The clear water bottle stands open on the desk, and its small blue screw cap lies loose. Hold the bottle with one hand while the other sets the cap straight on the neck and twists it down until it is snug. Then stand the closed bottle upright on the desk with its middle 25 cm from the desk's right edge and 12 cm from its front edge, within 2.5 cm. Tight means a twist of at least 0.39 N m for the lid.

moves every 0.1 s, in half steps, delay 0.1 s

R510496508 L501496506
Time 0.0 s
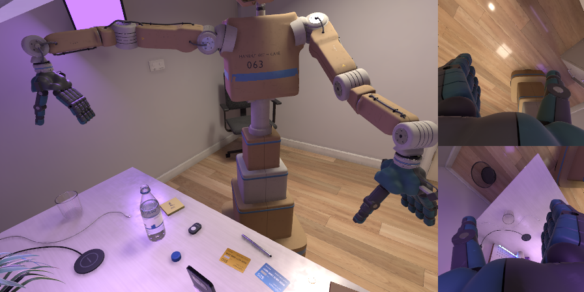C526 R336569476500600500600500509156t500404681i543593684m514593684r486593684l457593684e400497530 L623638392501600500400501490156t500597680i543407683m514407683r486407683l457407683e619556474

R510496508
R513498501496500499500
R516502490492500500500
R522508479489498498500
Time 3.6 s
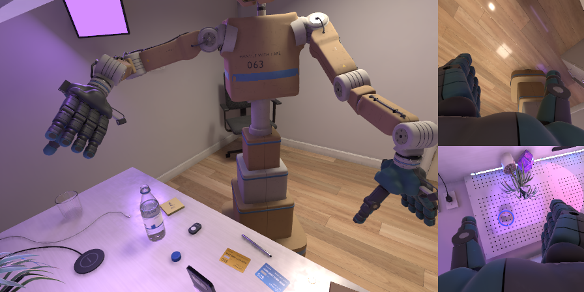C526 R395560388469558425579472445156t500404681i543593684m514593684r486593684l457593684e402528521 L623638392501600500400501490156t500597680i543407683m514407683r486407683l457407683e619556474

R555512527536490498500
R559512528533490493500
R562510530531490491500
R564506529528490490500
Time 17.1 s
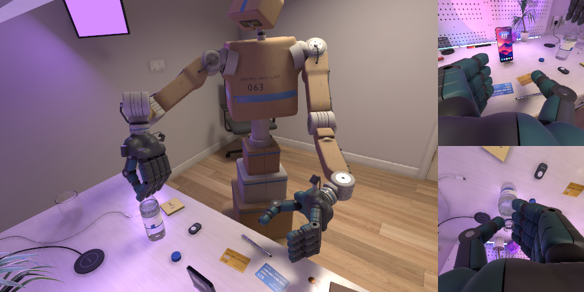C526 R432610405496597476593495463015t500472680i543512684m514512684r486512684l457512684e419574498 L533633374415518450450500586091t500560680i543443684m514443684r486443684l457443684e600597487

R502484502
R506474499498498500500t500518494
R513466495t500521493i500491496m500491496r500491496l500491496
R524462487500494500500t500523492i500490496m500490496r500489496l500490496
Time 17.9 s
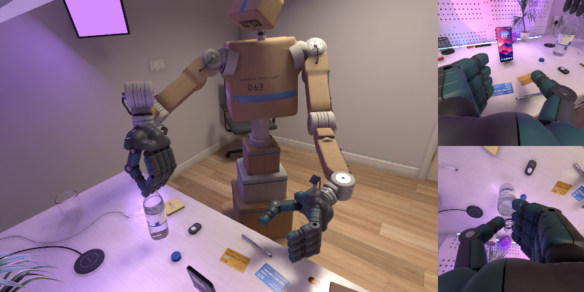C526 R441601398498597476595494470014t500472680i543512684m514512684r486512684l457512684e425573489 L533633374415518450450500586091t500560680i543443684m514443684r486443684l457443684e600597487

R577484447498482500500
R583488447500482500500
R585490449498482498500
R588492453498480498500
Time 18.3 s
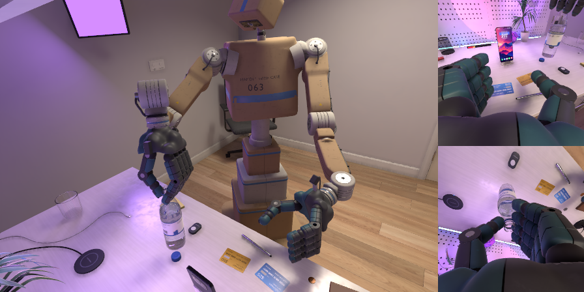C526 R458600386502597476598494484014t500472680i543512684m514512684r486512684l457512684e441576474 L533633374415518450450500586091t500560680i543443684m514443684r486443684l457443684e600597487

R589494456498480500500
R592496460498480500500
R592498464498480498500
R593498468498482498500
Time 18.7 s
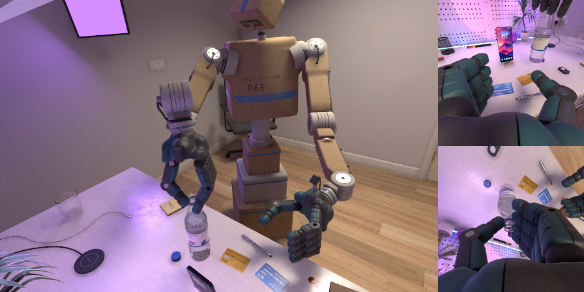C526 R477600376507597477600493499014t500472680i543512684m514512684r486512684l457512684e458575464 L533633374415518450450500586091t500560680i543443684m514443684r486443684l457443684e600598487

R596500471498482498500
R597502475498480498500
R596502479498482498500
R592502489498484498500
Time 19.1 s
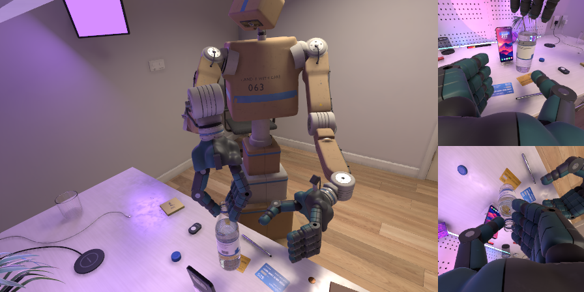C526 R498602369511597478599492514014t500472680i543512684m514512684r486512684l457512684e474573458 L533633374415518450450500586091t500560680i543443684m514443684r486443684l457443684e600598487

R585502498498486498500
R581500507498490498500
R575500517498494500500
R566500523498496500500
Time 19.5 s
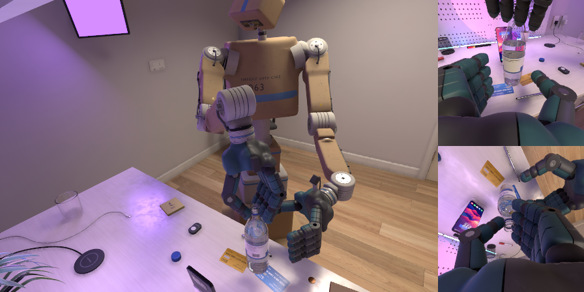C526 R517603368514597479597491523014t500472680i543512684m514512684r486512684l457512684e486572456 L533633374415518450450500586091t500560680i543443684m514443684r486443684l457443684e600598487

R556498525500496498500
R544498523500498498500
R533498522
R524496517
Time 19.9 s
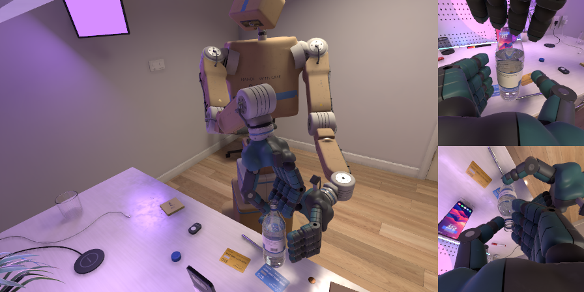C526 R528604373515597479596491525014t500472680i543512684m514512684r486512684l457512684e494575458 L533633374415517450450500586091t500560680i543443684m514443684r486443684l457443684e600598487

R517494511
R508494507
hold
hold
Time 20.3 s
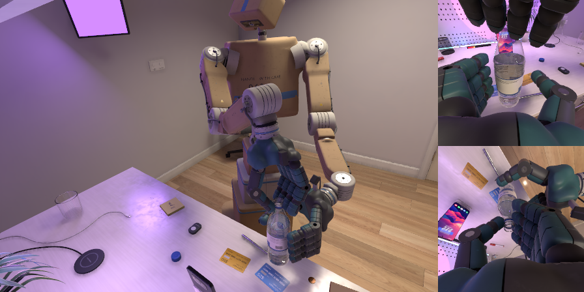C526 R531605374515597479597491525014t500472680i543512684m514512684r486512684l457512684e496576459 L533633374415517450450500586091t500560680i543443684m514443684r486443684l457443684e600598487

Lt500494501i500504500m500504500r500504500l500504500
hold
Li500504500m500504500r500504500l500504500
Lt500495500i500505500m500505500r500505500l500505500
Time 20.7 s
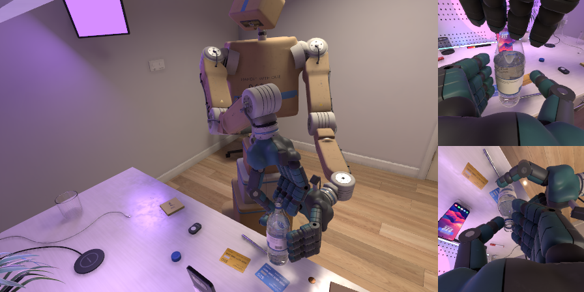C526 R531605374515597479596491525014t500472680i543512684m514512684r486512684l457512684e496576459 L533633374415517450450500586085t500557681i543446684m514446684r486446684l457446684e600598487

Lt500496500i500505500m500505500r500505500l500505500
Lt500496500i500505500m500505500r500505500l500505500
Lt500495500i500505500m500505500r500505500l500505500
Lt500495500i500505500m500505500r500505500l500505500
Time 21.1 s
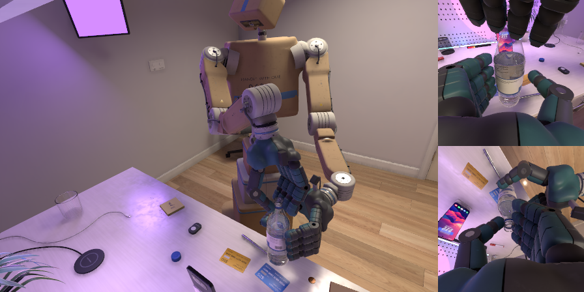C526 R531605374515597479596491525014t500472680i543512684m514512684r486512684l457512684e496576459 L533633374415517450450500586076t500553681i543451684m514451684r486451684l457451684e600598487

Lt500495500i500505500m500505500r500505500l500505500
Lt500495500i500505500m500505500r500505500l500505500
L502492508t500495500i500505500m500505500r500505500l500505500
Lt500495500i500506500m500506500r500506500l500506500
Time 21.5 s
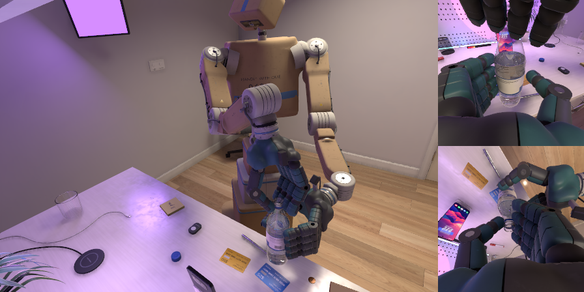C526 R531605374515597479596491525014t500472680i543512684m514512684r486512684l457512684e496576459 L533633374415518450450500586066t500548681i543456684m514456684r486456684l457456684e600598487

Lt500495500i500506500m500506500r500506500l500506500
Lt500495499i500501499m500501499r500506499l500506499
Lt500500499r500506499l500506499
R503494503 Lr500501499
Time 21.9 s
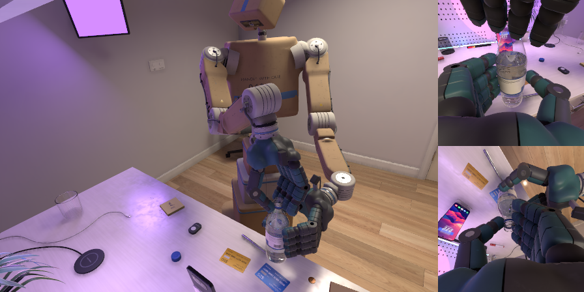C526 R531605374515597479597491525014t500472680i543512684m514512684r486512684l457512684e496576459 L533633374415518450450500586059t500545681i543460684m514460684r486460684l457460684e600598487

Li500499500
Ll500505500
hold
hold
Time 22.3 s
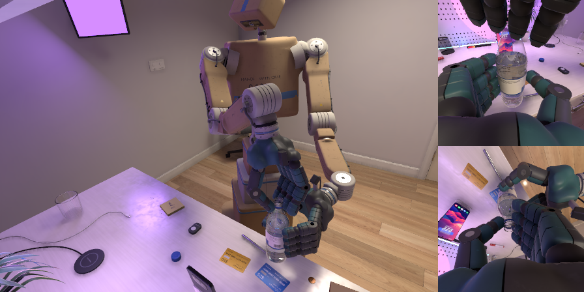C526 R531605374515597479597491525014t500472680i543512684m514512684r486512684l457512684e496576459 L533633374415518450450500586060t500546680i543460683m514460683r486460683l457460683e600598487

Ll500501500
Lt500491499i500504500m500504500r500504500l500504500
Lt500481497i500508499m500508499r500508499l500508499
Lt500474494i500512498m500512498r500512498l500511498
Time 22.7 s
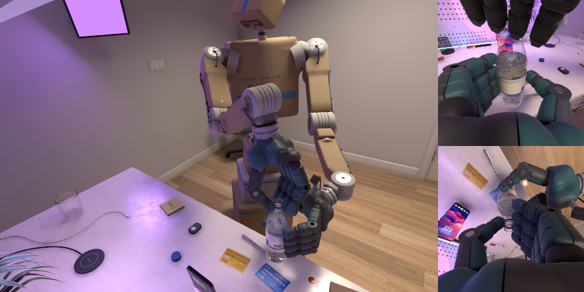C526 R531605374515597479597491525014t500472680i543512684m514512684r486512684l457512684e496576459 L533633374415518450450500586058t500545680i543461684m514461684r486461684l457461684e600598487

Ll500511498
Lt500476494i500514497m500514497r500514497l500513497
Ll500514497
Rt500522492m500489495r500488495
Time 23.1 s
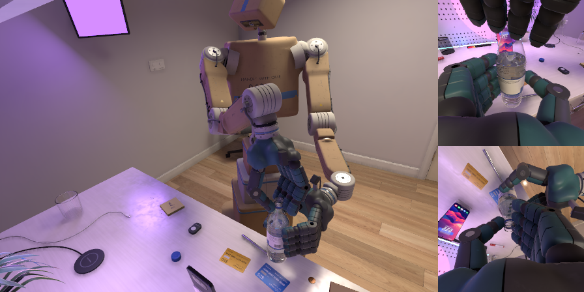C526 R531605374515597479597491524013t500473679i543512684m514512684r486512684l457512684e496576459 L533633374415517450449500586053t500541679i543462684m514462684r486462684l457462684e600598487

L501494506498502500500
hold
hold
hold
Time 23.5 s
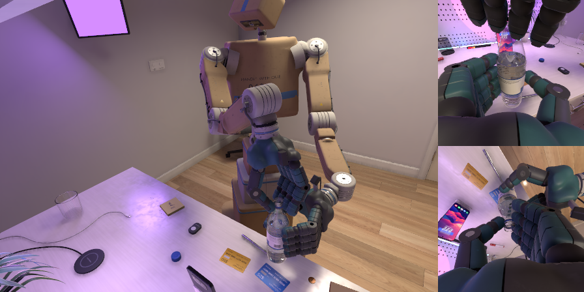C526 R531605374515597479597491524013t500473679i543512684m514512684r486512684l457512684e496576459 L533633374415517451450500587052t500541679i543463683m514463683r486463683l457463683e600597486

R501496504t500511497i500495498m500494498r500494498l500495498
Rt500500499i500501500m500501500r500501500l500501500
Rt500499500 L500492508
Rt500499500i500502500m500502500r500502500l500502500
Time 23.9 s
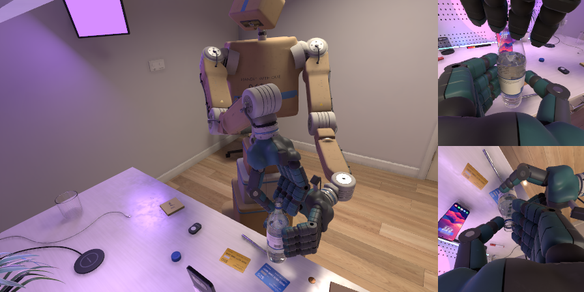C526 R531605374515597479597491524016t500471680i543513684m514513684r486513684l457513684e496577459 L533633374415517451450500587052t500541679i543463683m514463683r486463683l457463683e600597487

Rt500499500i500502500m500502500r500502500l500502500
Rt500498500i500502500m500502500r500503500l500502500
Rt500490500i500512499m500513499r500513499l500512499
Rt500482500i500514499m500515498r500515499l500514499
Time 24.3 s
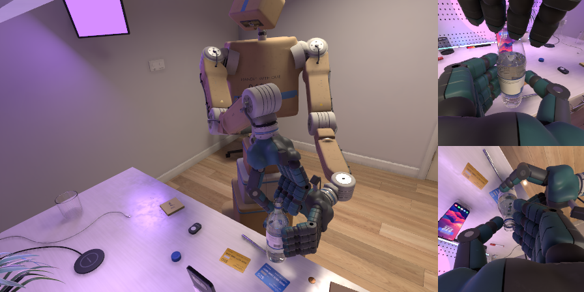C526 R531605374515597479596491525021t500469680i543516684m514516684r486516684l457516684e496577459 L533633374415517451450500587052t500541679i543463683m514463683r486463683l457463683e600597487

Rt500485500i500515499m500517499r500516499l500515499
Rt500492500i500512500m500512500r500512500l500512500
Rt500499500
Rt500502500
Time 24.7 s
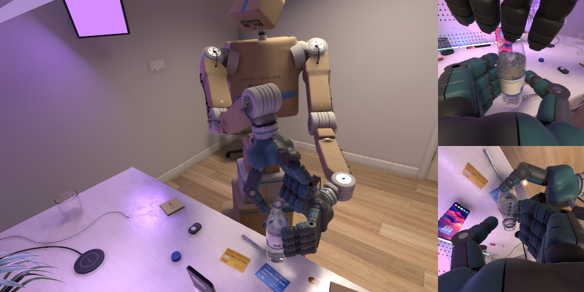C526 R531605374515597479596491525051t500456680i543533683m514533683r486533683l457533683e496577459 L533633374415517451450500587052t500541679i543463683m514463683r486463683l457463683e600597487

R501492504t500504500
R501486504t500505500
R497474505
R491466508
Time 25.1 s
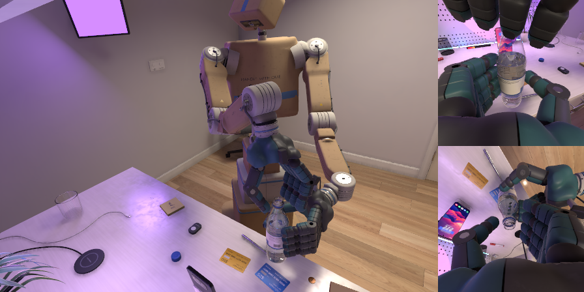C526 R531603374515597479596491525050t500459680i543535683m514535683r486535683l457535683e496576459 L533633374415517451450500587052t500541679i543463683m514463683r486463683l457463683e600597487

R479462509
R465462509
R447470509
R430482507502498502500
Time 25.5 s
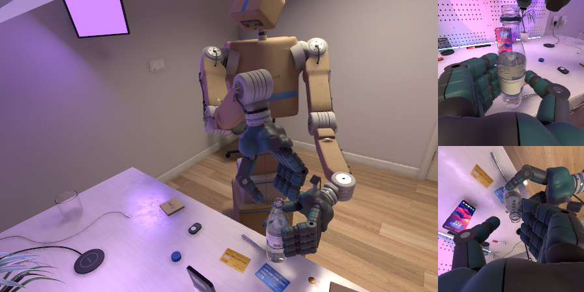C526 R525595375515596478596491525048t500461680i543535683m514535683r486535683l457535683e492574457 L533633374415517451450500587052t500541679i543463683m514463683r486463683l457463683e600597487

R416500502503494503500t500504500i500495500m500495500r500495500l500495500
R411518496503490503500
R412534492503486505500t500504500i500495500m500495500r500495500l500495500
R414544488506482507500t500504500i500496500m500496500r500496500l500496500
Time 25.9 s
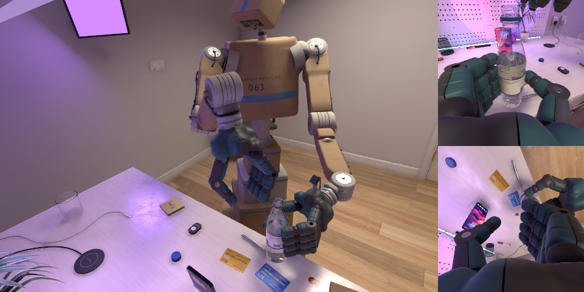C526 R506598375514597481595493530042t500464680i543531683m514531683r486531683l457531683e480574457 L533633374415517451450500587052t500541679i543463683m514463683r486463683l457463683e600597487

R418550489506480509500t500504500
R421556492504480509500t500501500i500499500m500499500r500499500l500499500
R422560498504480509500t500506498i500497499m500497499r500497499l500497499
R423562504504480511500t500500501i500499500m500499500r500499500l500499500
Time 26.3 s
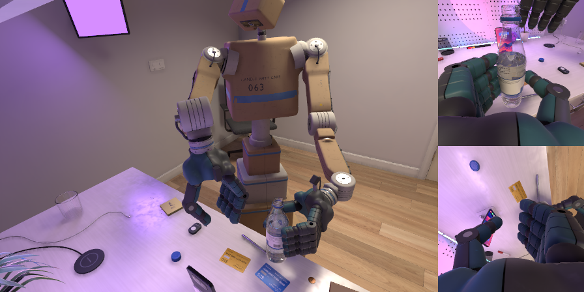C526 R487611372510599488589496545036t500466680i543529683m514529683r486529683l457529683e471572458 L533633374415517451450500587052t500541679i543463683m514463683r486463683l457463683e600597487

R424562510504478511500t500504500i500498500m500498500r500498500l500498500
R426564518504480509500t500507499i500497500m500497500r500497500l500497500
R429566523504480509500t500501500i500501500m500501500r500501500l500501500
R430566527504480509500
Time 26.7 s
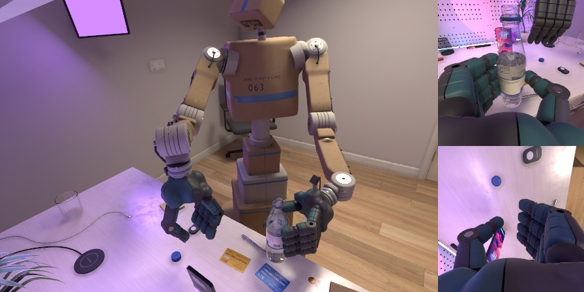C526 R470626374505600494581499559029t500471679i543526683m514526683r486526683l457526683e465573460 L533633374415517451450500587052t500541679i543463683m514463683r486463683l457463683e600597487

R439564529504482509500
R449562527504486507500t500498501
R460556525503488505500
R471546518501492506500
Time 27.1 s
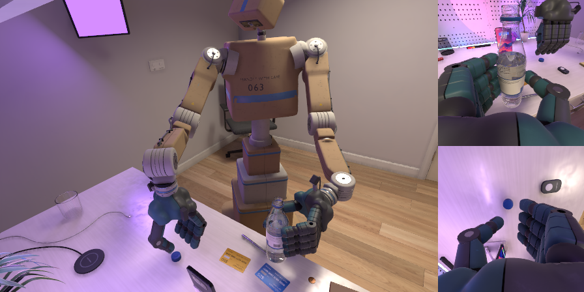C526 R456641379501600498573501569033t500469680i543528683m514528683r486528683l457528683e461577464 L533633374415517451450500587052t500541679i543463683m514463683r486463683l457463683e600597487

R483534514499496504500
R494520509
R499508506
R503500505500500500500
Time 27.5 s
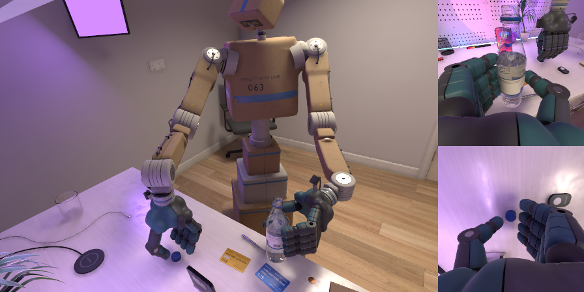C526 R453649380499600498570502571034t500469680i543528683m514528683r486528683l457528683e460579465 L533633374415517451450500587052t500541679i543463683m514463683r486463683l457463683e600597487

hold
hold
hold
hold
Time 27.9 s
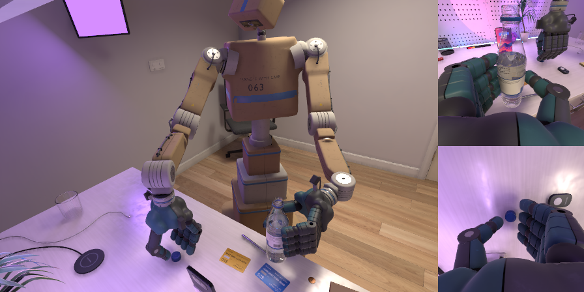C526 R453649380499600498570502571034t500469680i543528683m514528683r486528683l457528683e461579465 L533633374415517451450500587052t500541679i543463683m514463683r486463683l457463683e600597487

Rt500501500
R503498505
R503504503
R501506504
R503504503500500502500
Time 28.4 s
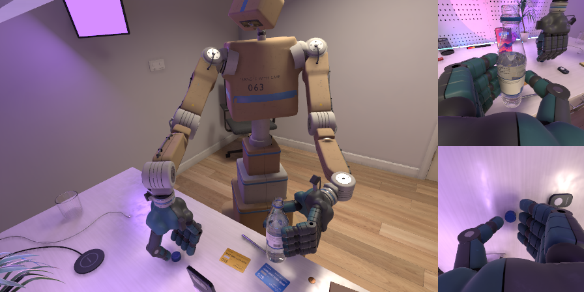C526 R453650380499600498570502571033t500469680i543528683m514528683r486528683l457528683e461578465 L533633374415517451450500587052t500541679i543463683m514463683r486463683l457463683e600597487

R503504503
R503504505
R502504508
R504504507 L502492508
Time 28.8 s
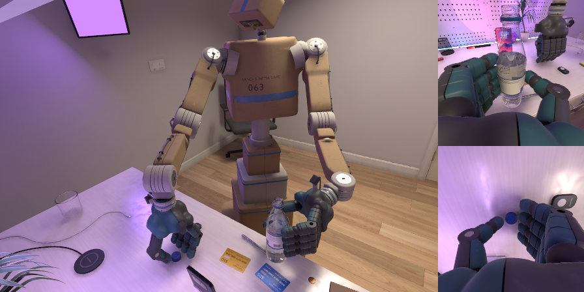C526 R453653380498600499570502571033t500469680i543528683m514528683r486528683l457528683e462578464 L533633374415517451450500587052t500541679i543463683m514463683r486463683l457463683e600597487

R503504505
R503504505
R502504508
R504494507 L503494505
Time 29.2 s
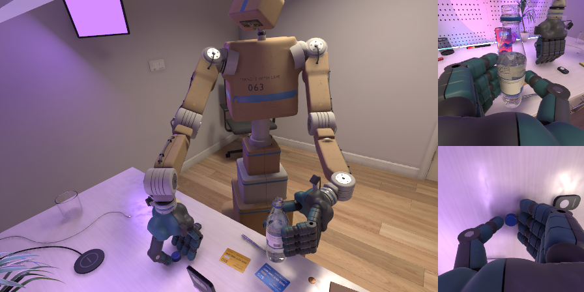C526 R453655380498600499570502571033t500469680i543528683m514528683r486528683l457528683e463577463 L533633374415517451450500587052t500541679i543463683m514463683r486463683l457463683e600598487

R502492508
Rl500500501
hold
hold
